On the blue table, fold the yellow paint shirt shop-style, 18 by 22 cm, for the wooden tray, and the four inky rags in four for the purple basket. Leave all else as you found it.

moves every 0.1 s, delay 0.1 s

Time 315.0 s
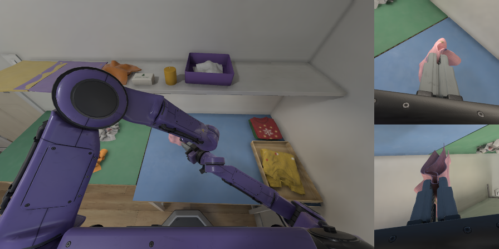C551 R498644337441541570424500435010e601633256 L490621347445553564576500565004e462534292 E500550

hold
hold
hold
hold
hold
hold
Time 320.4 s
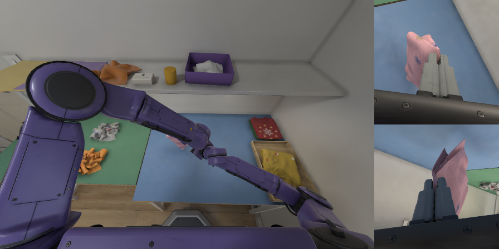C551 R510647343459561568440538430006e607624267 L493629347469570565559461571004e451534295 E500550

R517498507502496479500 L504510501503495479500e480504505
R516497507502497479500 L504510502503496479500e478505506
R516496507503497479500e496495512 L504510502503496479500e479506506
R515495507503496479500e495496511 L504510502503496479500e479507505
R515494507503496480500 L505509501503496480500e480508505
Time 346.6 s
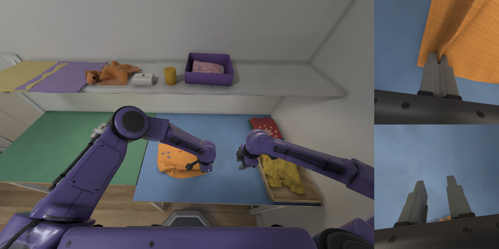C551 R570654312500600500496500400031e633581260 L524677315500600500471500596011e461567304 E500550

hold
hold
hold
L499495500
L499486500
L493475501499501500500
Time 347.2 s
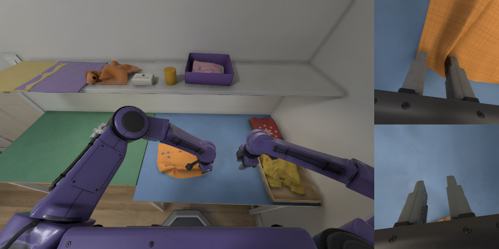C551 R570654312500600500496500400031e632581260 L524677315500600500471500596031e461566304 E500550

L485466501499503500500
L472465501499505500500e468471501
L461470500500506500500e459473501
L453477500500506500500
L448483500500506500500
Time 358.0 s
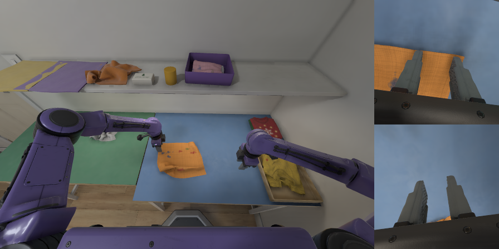C551 R570654312500600500496500400031e633581260 L459677349500600499496501600041e415568303 E500550

L500506500
hold
hold
L500503500
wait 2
L500503500500501500490
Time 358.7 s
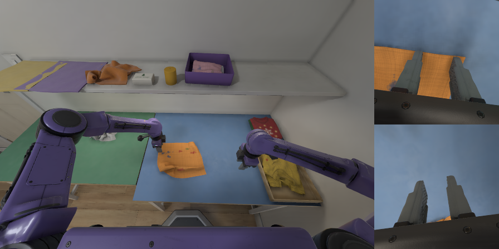C550 R570654312500600500496500400031e633581260 L459678349499600500496500600041e416568303 E500550

L500504500500501500490
L500504499499500500490
L500504499499500500490
L499504499499500500490
L499504500500500500490
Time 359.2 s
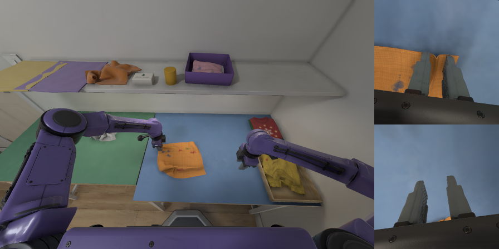C550 R570654312500600500496500400031e632581260 L459678349500600500496500600022e416568303 E500550

L499504500500500500493
L499504499500500500494
hold
hold
hold
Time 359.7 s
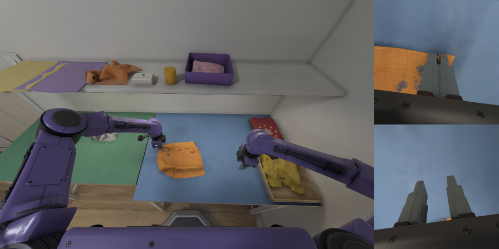C550 R570654312500600500496500400031e632581260 L459678349500600500496500600003e416568303 E500550

L499504500
hold
hold
hold
hold
hold
hold
hold
hold
hold
hold
hold
hold
L499505500
hold
L499504500
hold
hold
hold
hold
hold
hold
hold
hold
hold
hold
hold
hold
L499505500
hold
L499504500
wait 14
R492501506500500500511 L499503500
R483501511 L498502500
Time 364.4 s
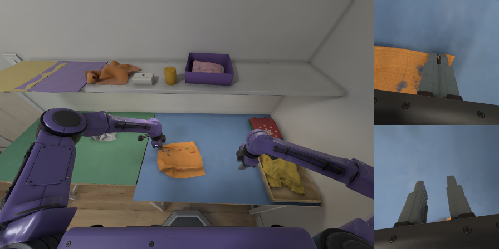C550 R569654313500600500496500400042e632581261 L459678349500600500496500600003e416568303 E500550

R472502519500499501500 L496500500
R463503524 L494498501
R458504527500498500500 L492497501
R455505528 L491495501
R454505527501498500500e467513543 L489495500
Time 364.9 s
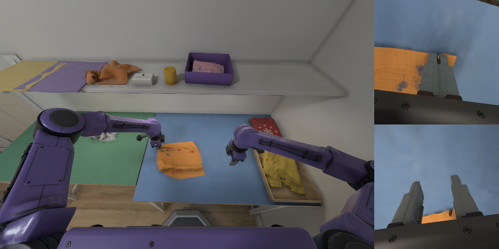C551 R556655321500600499497499400042e624584276 L457677349500600500496500600003e414567302 E500550

R454506527 L488496500
R454506526501498501500 L486497500
R454507526 L484497501
R454508526501498500500 L480498501
R454508526501498500500e459510529 L477498500
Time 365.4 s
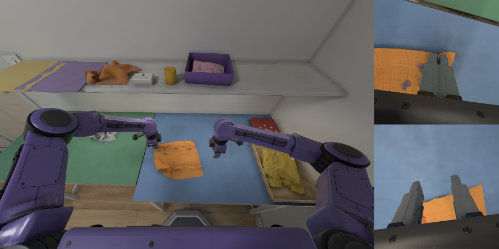C551 R537658332500600500500500400042e609588291 L451676349500600500496500600003e411566300 E500550

R454509526e456511527 L473498500
R454510525500498501500e454512524 L471498500
R454511525500498501500e452510522 L468498500
R455511524e453510518 L467499500
R461509520501498500500e459508513 L471500499
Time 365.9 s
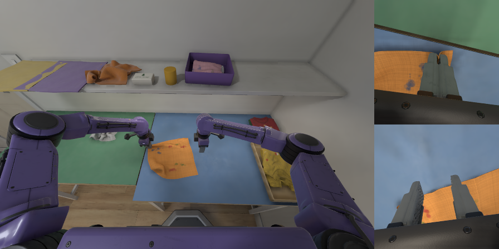C551 R519662342500600499502499400042e590592301 L440675349500600500496500600003e403566297 E500550

R470507515 L476500499
R482504509
L493499500
hold
R500501501
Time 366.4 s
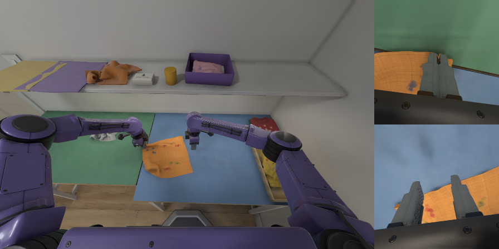C551 R511664346500600500504500400042e582594303 L434675349500600500496500600003e400566295 E500550

hold
hold
hold
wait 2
R500499500e502503500 L500499500e497504498
Re503505501 Le495506496
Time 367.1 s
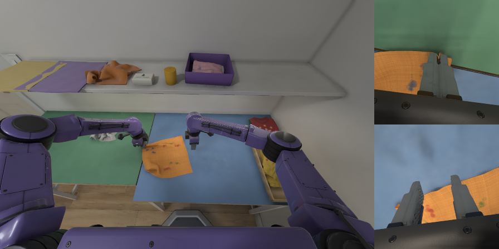C551 R511664346500600500504500400042e582594303 L433675349500600500496500600003e400566294 E500550

Re504508501 Le494509495
Re504509502 Le495509494
Re504511502 Le495510494
Re504511502 Le495511494
Re503511501 L500500500e495511494
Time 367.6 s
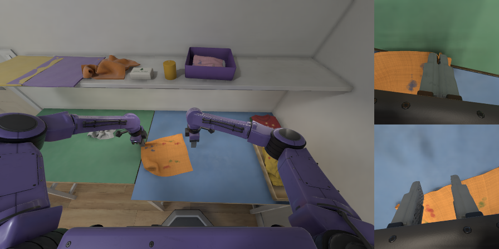C551 R511655346500600500504500400042e583589304 L433667349500600500496500600003e398561292 E500550

R500500500e503510501 Le496510495
Re501507501 L500501500
hold
hold
hold
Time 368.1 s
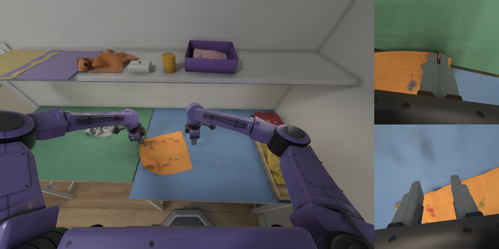C551 R511650346500600500504500400042e584587305 L433662349500600500496500600003e397559291 E500550

hold
R499501500
R495502503500499500500
R490503508500497500500
R483505514500494500500
R478507519500492500500
R475509522500491500500e464509504
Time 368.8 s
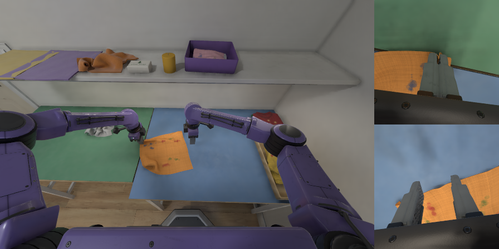C551 R507651349500600500508500400042e577587306 L433662349500600500496500600003e397559291 E500550

R474510523500491500500e460510503
R474511524501491500500
R474512524501491501500
R474513525501492501500
R476514524501492500500
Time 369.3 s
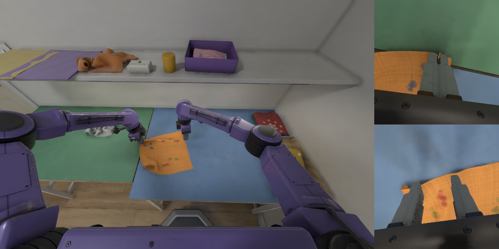C551 R497655358500600499520499402042e560590306 L433661349500600500496500600003e397559291 E500550

R480512521501493500500
R485509516501494500500
R491506510
hold
R499501502
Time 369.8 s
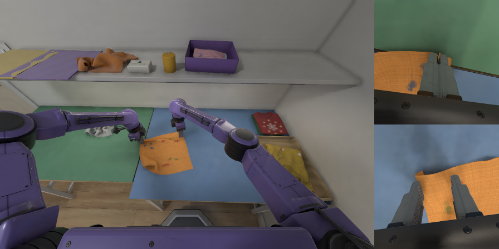C551 R491659365500600499528499404042e546591304 L434662349500600500496500600003e397559291 E500550

hold
hold
R500503503
R500507506
R500512505
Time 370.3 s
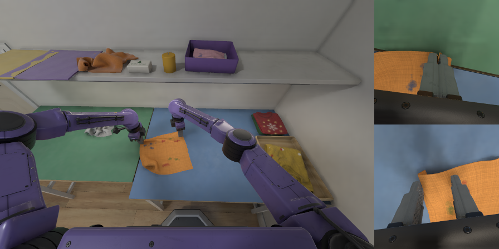C551 R490660366500600500528500404042e544591303 L433661349500600500496500600003e397559291 E500550

R501514503
R501511501
R501506501
hold
hold
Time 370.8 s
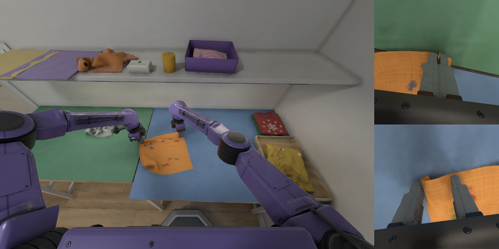C551 R490664367500600500528500404042e540592302 L433661349500600500496500600003e397559291 E500550

hold
R500500500500500500490
R500501500500500500490
R500503500500500500490
R500505500500500500490
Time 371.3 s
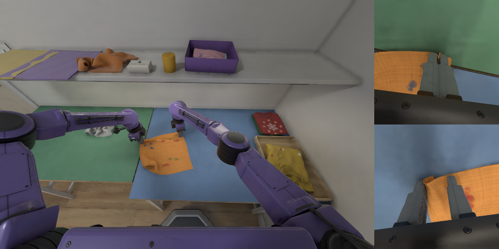C551 R490664367500600500528500404022e540592302 L433661349500600500496500600003e397559291 E500550

R500506500500500500490
R500507500500500500490
R501507500500500500493
R501506500500500500494
R501505500500500500495
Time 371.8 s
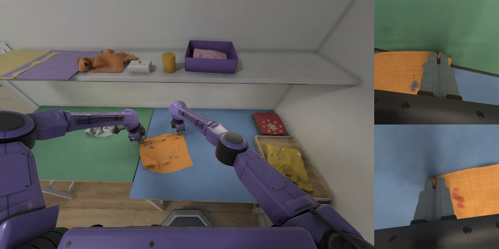C550 R490665368500600500528500404004e539592302 L433661349500600500496500600003e397559291 E500550

hold
hold
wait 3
R501504501
hold
hold
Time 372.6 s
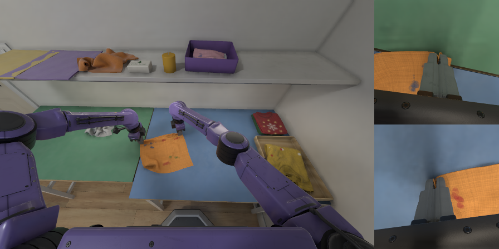C550 R490664368500600500528500404003e539592302 L433661349500600500496500600003e397559291 E500550

hold
R503498494500501500500 L502496497500499500500
R505489487500502500500 L504491492500498499500
R509478477500503501500 L507483486500497499500
R512466469500504501500 L509475481500497500500
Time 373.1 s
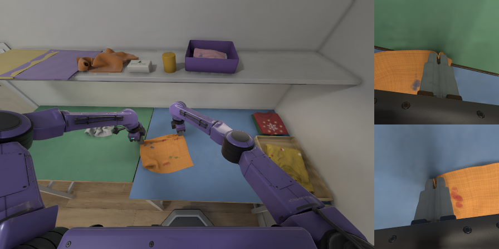C551 R492662364500600501527501404003e549591304 L435659347500600500494500600003e396557289 E500550

R515461462500505501500e560485510 L511470477
R516460459500506500500e553483506 L511467475501499500500
R517462458500506500500e548481503 L513465474501500500500
R518462459501507500500e545479500 L513463473501501500500
R519463459501506500500e542476498 L514462472
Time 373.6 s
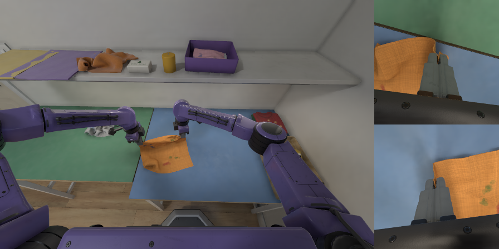C551 R497647349499600503519503402003e571584307 L439646338500600502493498600003e392548282 E500550

R519462459501507500500e538477496 L515461473501501500500
R520461461500506500500 L516460474501501500500e493482479
R520460462499506500500 L517460475e495482481
R521459464499506499500 L518460476500502500500e498482482
R522458465499506499500 L519459477e501481484
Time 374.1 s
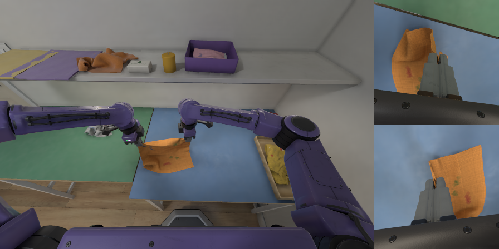C551 R505631334499600504511504401003e586575305 L446630327501600504494496600003e389540273 E500550

R523458466499505499500 L521458477e503481485
R524458467499505499500 L522458478499502501500
R526459467499505500500 L524459478
R527461467499505500500 L526461477499502500500
R530464465498505500500 L529465476498503500500
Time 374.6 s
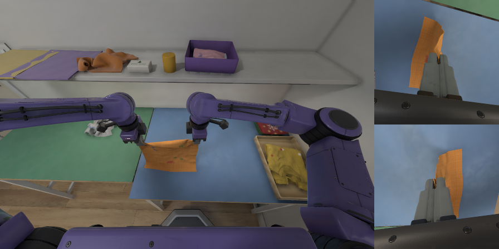C551 R516613320499600504504504400003e597563300 L456612317500600503497497600003e392532268 E500550

R532468465497505499500e530479477 L531469475497504500500
R529475470496505499500 L528475479497504500500
R524482477 L523482483497503500500
R515489486 L514490490
hold
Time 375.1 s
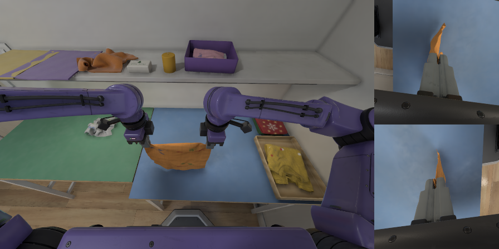C551 R526605310500600501499501400003e607557292 L465604310500600500501500600003e397525267 E500550

hold
L501499500
hold
hold
L500500500
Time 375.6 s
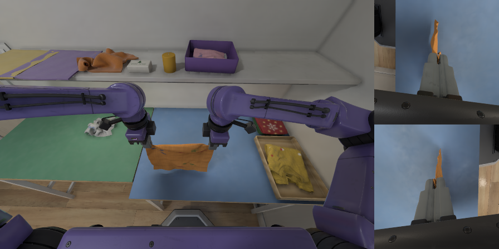C551 R526605309500600501499501400003e608556291 L465604310500600500501500600003e398525267 E500550

hold
hold
hold
hold
hold
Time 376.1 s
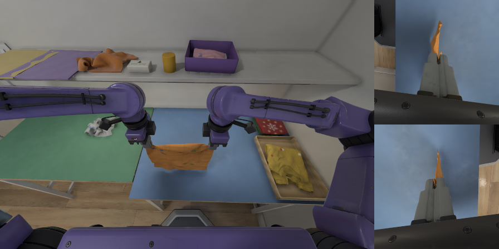C551 R526605309500600501499501400003e608556291 L465604310500600500501500600003e398525267 E500550

hold
hold
hold
hold
hold
